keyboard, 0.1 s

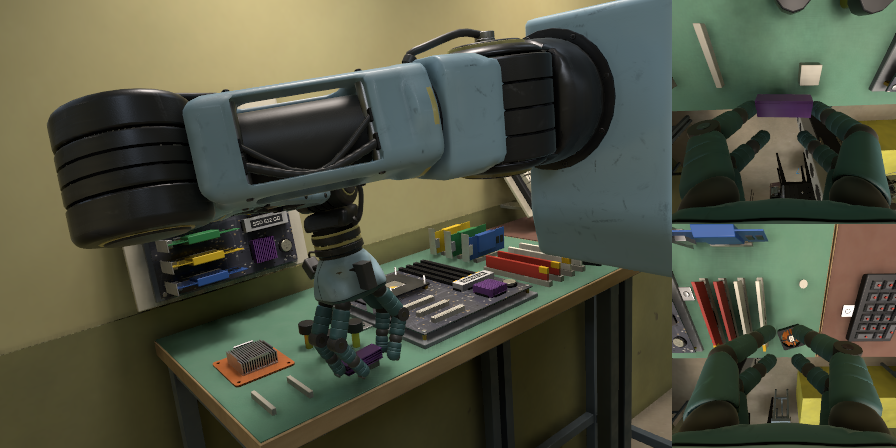R 405 224 1026, 0 100 0, 82 0 57, 16, tips 19 -16 131, 19 16 131, -19 16 131, -19 -17 131. L 5 309 619, 15 98 -9, 82 -7 57, 52, tips 19 34 131, 19 -34 131, -19 -24 130, -19 24 130. Base. Camera 350, -2 22 98, 99 11 0

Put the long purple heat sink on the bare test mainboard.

L> a4 r2 i1 q4 l2 x15 ring 0 2 1
